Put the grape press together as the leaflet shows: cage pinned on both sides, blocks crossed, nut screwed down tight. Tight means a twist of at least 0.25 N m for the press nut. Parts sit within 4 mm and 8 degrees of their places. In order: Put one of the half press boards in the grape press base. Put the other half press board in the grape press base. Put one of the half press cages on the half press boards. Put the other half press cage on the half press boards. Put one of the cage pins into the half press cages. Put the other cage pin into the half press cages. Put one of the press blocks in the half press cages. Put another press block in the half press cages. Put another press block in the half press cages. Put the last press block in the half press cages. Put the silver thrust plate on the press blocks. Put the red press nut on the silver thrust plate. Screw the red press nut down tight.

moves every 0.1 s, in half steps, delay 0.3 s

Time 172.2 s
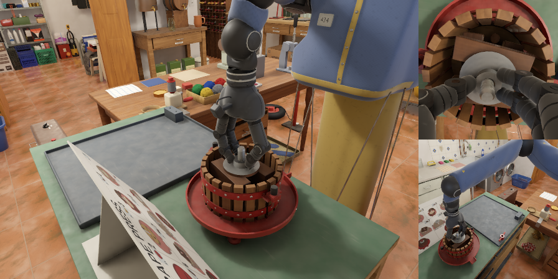C530 R515591387501600501434500575028t500472676i515521678m485523678e486466485

Rt500489500i500514500m500513500
Rt500492500
Rt500495500i500510500
hold
R504494499
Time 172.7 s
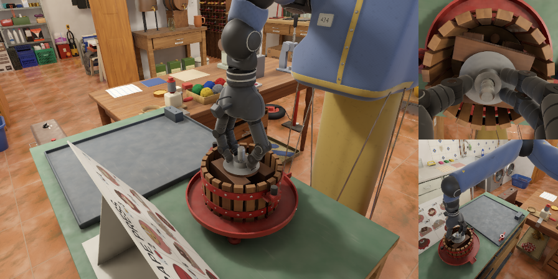C530 R515591387501600501434500575040t500466677i515527678m485529678e486467485

R504474499
R503450500
R501424509500504500500
R502416523500510500500
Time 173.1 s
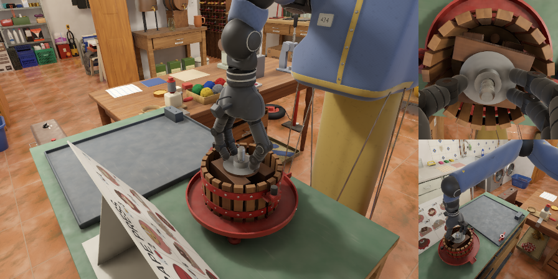C530 R515591387501600501434500575054t500461677i515537678m485537678e486466485

R495448559500524500500e474472557
R493492598500540500500e451500579
R488522619500550500500e437522591
R489530623502556499500e437532591
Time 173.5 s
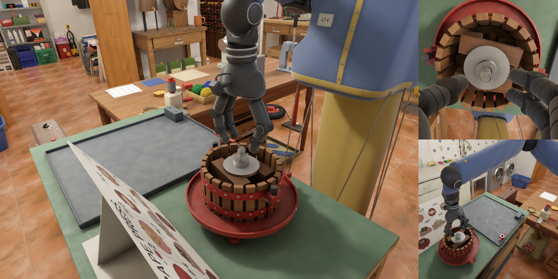C530 R515578389501600500437500578054t500461677i515537678m485537678e486459490

R492532621502562499500e443530592
R494530617503564500500e452524588
R494530617503566500500e468500586
R492530621503566500500e471498591
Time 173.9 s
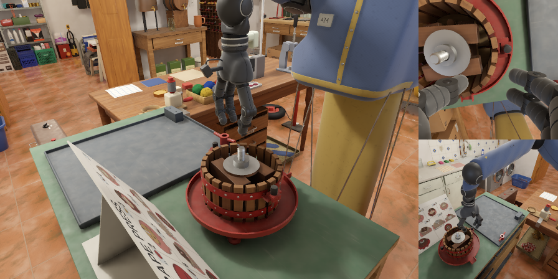C530 R512580411500600499466501594054t500461677i515537678m485537678e475460508

R490530622503566500500e466514597
R490532617502564499500e466530595
R490540615502562499500
R492550606503558500500
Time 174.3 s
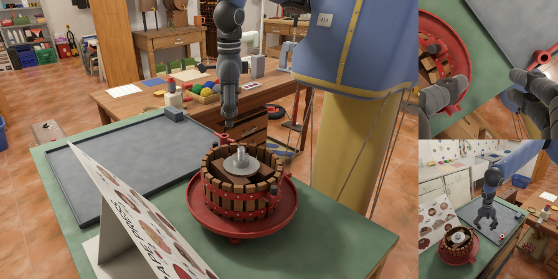C530 R511587436499600499513501599054t500461677i515537678m485537678e467461528

R496566581503548500500
R498578556503540500500e477562531
R500574527502526499500e484554512
R501560512502514499500
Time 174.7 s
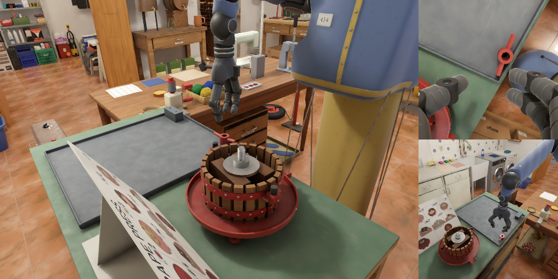C530 R508595460499600499554501584054t500461677i515537678m485537678e460469547

R504532502500506500500
hold
hold
hold
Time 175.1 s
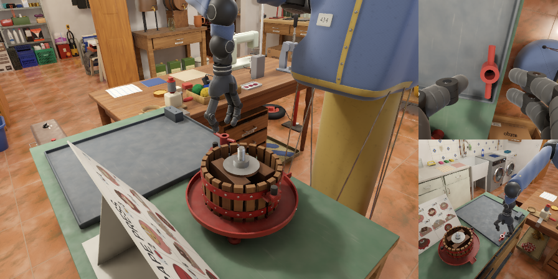C530 R508610468500600501570500571054t500461677i515537678m485538678e457479550

R503510500
R504522499501500502500
R504532499
R503536498
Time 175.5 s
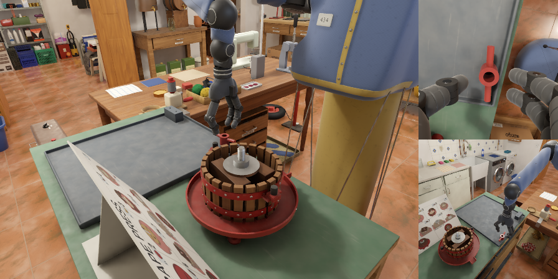C530 R508612468500600500571500570054t500461677i515537678m485538678e457480550

R504532499
R504522499
R504510499
hold
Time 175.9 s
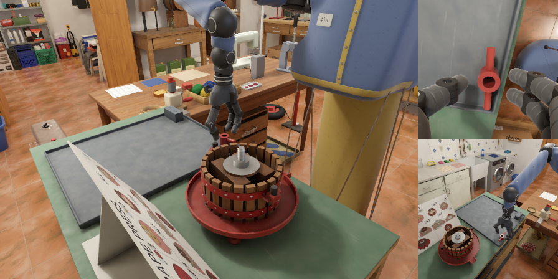C530 R508618468499600501571500570054t500461677i515537678m485538678e456485547

hold
Rt500504500i500496500m500496500
Rt500505500m500495500
Rt500505500i500496500
Rt500505500i500496500m500495500
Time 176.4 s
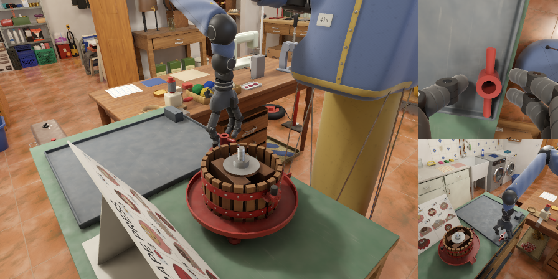C530 R509622468499600501571500570054t500461677i515537678m485538678e455488547

Rt500505500i500496500m500495500
Rt500505500i500496500m500495500
Rt500505500i500496500m500495500
Rt500505500i500496500m500495500
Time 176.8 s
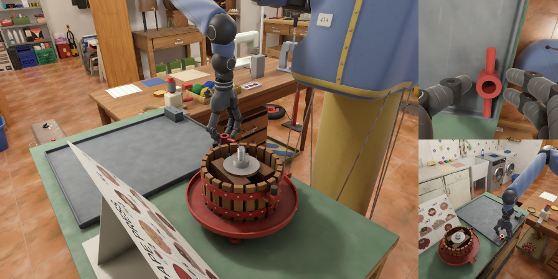C530 R508622468499600501571500570043t500467677i515533678m485532678e455488547

Rt500505500i500496500m500496500
Rt500499500i500496500m500496500
Rt500499500i500496500m500496500
Ri500496500m500499500
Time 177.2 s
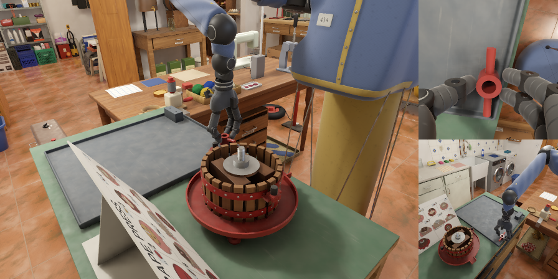C530 R509621468499600501571500570032t500473677i515528678m485526678e455488547

Ri500496501m500501500
Ri500496500
Rt500505499i500498499m500496499
Rt500512496i500493497m500490497
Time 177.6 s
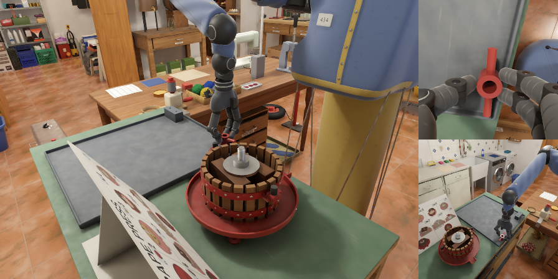C530 R509621468499600501571500570028t500473677i515523678m485523678e455488547

R502494499
R503478500t500512496i500491497m500490497e503484508
R503456498t500514495i500489496m500489496e505468511
R504430492t500516494i500487496m500487496e509452513
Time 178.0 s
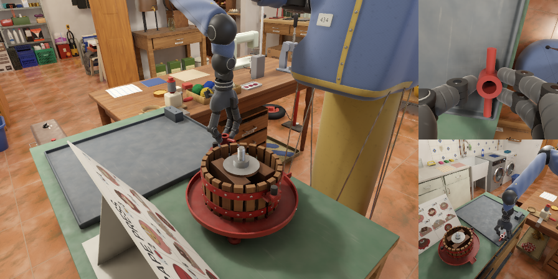C530 R508622468499600501571500570024t500475676i515521678m485522678e455488547

R505410482
R507402461t500518493i500486495m500485495
R509402437502498499500t500521492i500484494m500483494
R512416413t500522491e526446443
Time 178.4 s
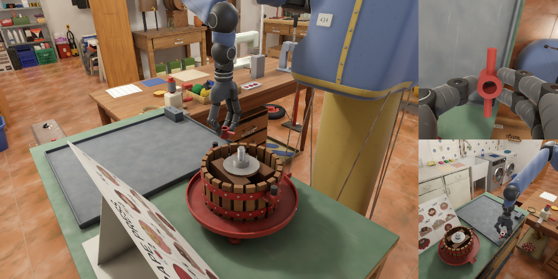C530 R509612467499600501571500570023t500476676i515521678m485521678e457481548

R513432398e529456426
R515446389500498500500t500521491m500482493e529470416
R514452385e530476415
R513454383
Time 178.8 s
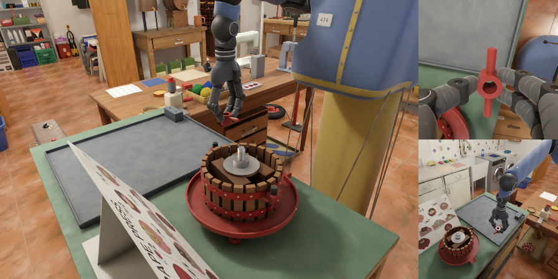C530 R510593453499600501571500571022t500476676i515521678m485521678e461469541

R514456385498498501500e541474412
R514454385e559448410
R515456386498498501500e564448413
R514454385
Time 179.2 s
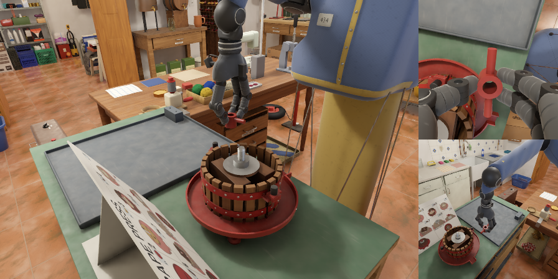C530 R512584429500600502570499571022t500476676i515521678m485521678e468463523

R512456386
R512460396
R511466409498498501500
R509488437
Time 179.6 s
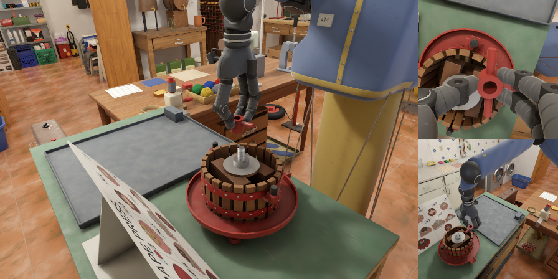C530 R514575405500600502569499572022t500476676i515521678m485521678e480454503

R508510463
R504516485
hold
hold
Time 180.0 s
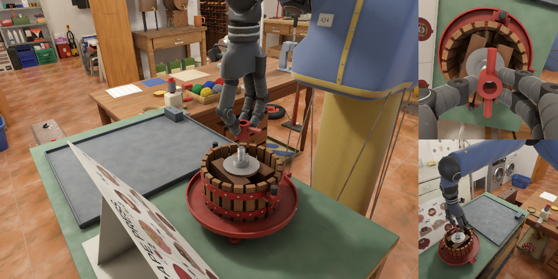C530 R515571388500600502569499573022t500476676i515521678m485521678e489453489

hold
R503506500
R500516500502500499500e500512490
R500518500e500512490
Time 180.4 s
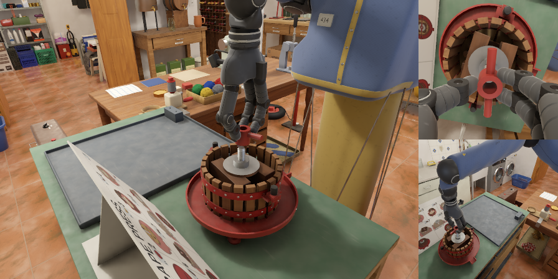C530 R515573387499600501569500573022t500476676i515521678m485521678e490455488

R502510499
R503506500
R504502502500502500500
R504500502500512500500
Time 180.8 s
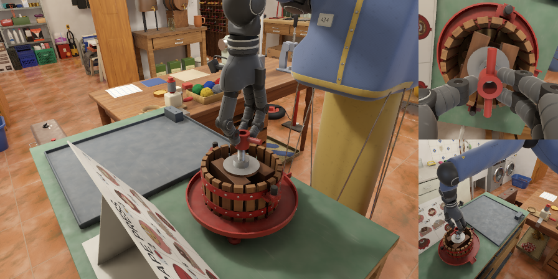C530 R515576387500600502568499573022t500476676i515521678m485521678e490456487

R504500502500526500500
R504500502500552500500
R504500502500576500500e500504497
R504500502500594500500e498502501
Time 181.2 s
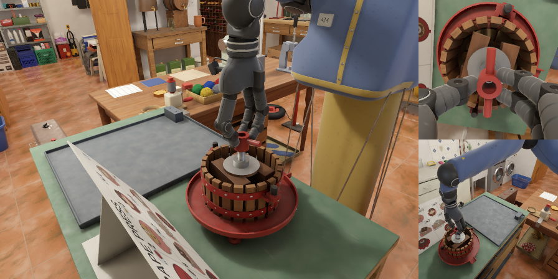C530 R514577386500600501572499569022t500476676i515520677m485521677e489457487

R505500504500602500500
R502500503500604500500
R502500503500604500500e482540498
R503500505500602500500
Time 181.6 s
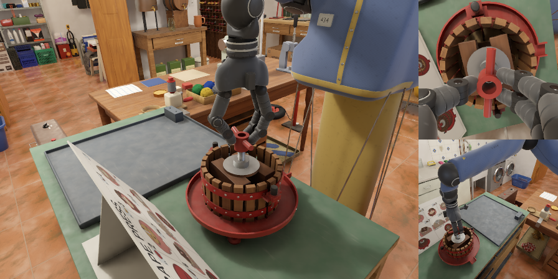C530 R514577387501600501598499520022t500476676i515520677m485521677e488458487

R505500504500602500500
R505500504500600500500e494514499
R505500504500594500500e504492499
R505498504500580500500e510478498
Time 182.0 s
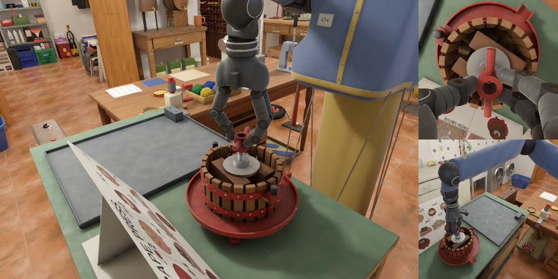C530 R515577387501600500586499449022t500476676i515520677m485521677e484465488

R505498504502560499500e513476498
R502498503502538499500e512478496
R502498503500518500500
hold
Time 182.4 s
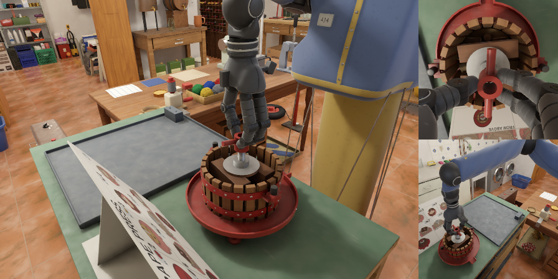C530 R515578387500600499540499408022t500476675i515521677m485521677e483465489

hold
Rt500502498i500505499m500503499
Rt500480502i500513501m500514502
R504498502t500477503i500517503m500517503
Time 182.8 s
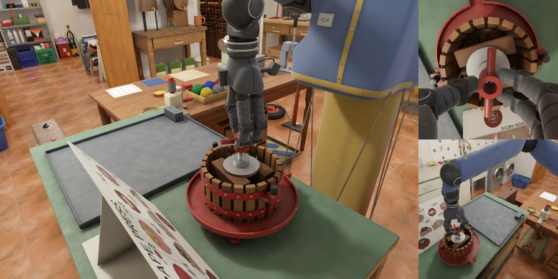C530 R515578387500600499529499404022t500477675i515521677m485522677e485462489

Rt500476503i500517503m500517503
Rt500481500i500518502m500517502
Rt500486498i500515500m500514500
Rt500492498i500513499m500512499
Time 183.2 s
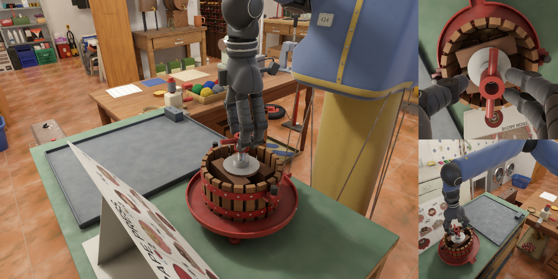C530 R515578388500600499529499404055t500458678i515535679m485536680e485462489

Ri500512498m500511498
R503498500i500511498m500511498
Rm500508498
hold
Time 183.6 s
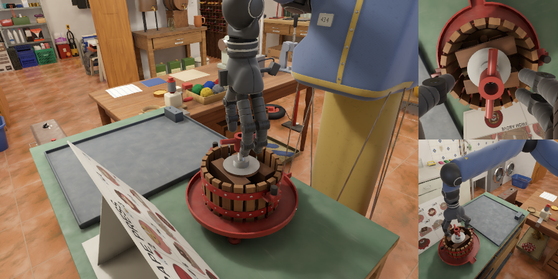C530 R515578388500600499529499404089t500442676i515553680m485553680e485462489

hold
R506498488501502502500e517492483
R512496479e532480470
R523496477501500502500e537474469
